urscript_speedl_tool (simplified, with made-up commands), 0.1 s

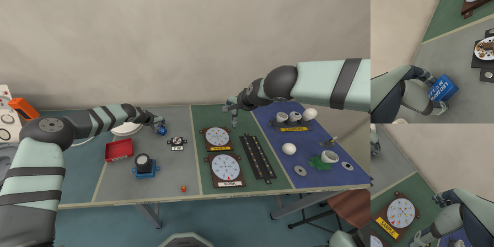R 173 382 394, 0 100 0, -7 0 100, 81, tips 13 -10 103, 18 89 104, 3 90 105, -11 90 102. L -137 581 502, 0 100 0, -50 0 -87, 42, tips 13 -11 105, 20 -66 105, 5 -66 105, -9 -34 56. Base. Camera 1453, 0 73 68, 100 0 0

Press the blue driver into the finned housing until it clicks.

right: speedl(in_tool([0.000, 0.000, 0.000, 0.00, 0.00, 0.00]), a=5)
right: rq_move(0)
right: set_thumb([0.000, 0.000, 0.000])
right: set_index([0.000, 0.000, 0.000])
right: set_middle([0.000, 0.000, 0.000])
right: set_ring([0.000, 0.000, 0.000])
left: speedl(in_tool([0.000, 0.000, 0.000, 0.00, 0.00, 0.00]), a=5)
left: rq_move(154)
left: set_thumb([0.001, -0.027, 0.000])
left: set_index([0.000, 0.028, 0.000])
left: set_middle([0.000, 0.030, 0.000])
left: set_ring([0.000, 0.000, 0.000])
set_base([0.000, 0.000, 0.00])
